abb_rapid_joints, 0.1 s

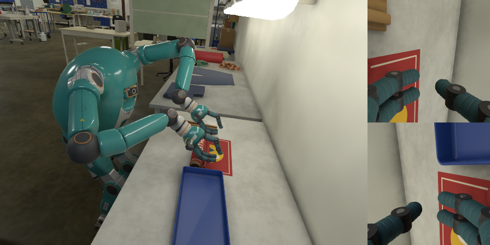R joints 59 73 -34 122 -153 65 65, 617 -269 73, 84 2 -55, -55 -1 -84, 17, tips 0 -16 145, 12 19 147, -12 17 147. L joints 138 23 -116 98 -131 70 126, 610 -59 73, 83 2 -55, 55 2 83, 17, tips 0 16 146, 12 -19 147, -12 -18 147. Torso joints 392. Base. Camera 588 -943 554, -14 87 -47, 98 20 8
T_ROB_R: MoveAbsJ [58.7,72.9,-34.5,122.3,-152.8,65.5,65.2], vmax, fine, tool0;
T_ROB_R: g_MoveTo 17.1;
T_ROB_R: Set_thumb [0.0,-16.4,145.5];
T_ROB_R: Set_index [11.5,18.6,147.2];
T_ROB_R: Set_middle [-11.5,16.9,146.9];
T_ROB_L: MoveAbsJ [137.6,22.9,-115.7,97.7,-130.6,69.6,125.5], vmax, fine, tool0;
T_ROB_L: g_MoveTo 17.2;
T_ROB_L: Set_thumb [0.0,16.1,145.8];
T_ROB_L: Set_index [11.5,-18.6,147.2];
T_ROB_L: Set_middle [-11.5,-17.7,146.7];
Set_torso [392.0];
Set_base [0.0,0.0,0.0];

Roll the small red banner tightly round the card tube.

T_ROB_R: MoveAbsJ [55.6,76.8,-33.4,128.9,-153.3,67.0,69.2], vmax, fine, tool0;
T_ROB_R: g_MoveTo 15.4;
T_ROB_R: Set_thumb [0.0,-17.1,145.6];
T_ROB_R: Set_index [11.5,16.0,147.2];
T_ROB_R: Set_middle [-11.5,15.5,146.7];
T_ROB_L: MoveAbsJ [139.1,22.7,-114.8,103.3,-130.1,73.4,129.1], vmax, fine, tool0;
T_ROB_L: g_MoveTo 14.3;
T_ROB_L: Set_thumb [0.0,16.1,145.9];
T_ROB_L: Set_index [11.5,-16.0,147.2];
T_ROB_L: Set_middle [-11.5,-15.4,147.0];
Set_base [-0.1,0.1,0.0];
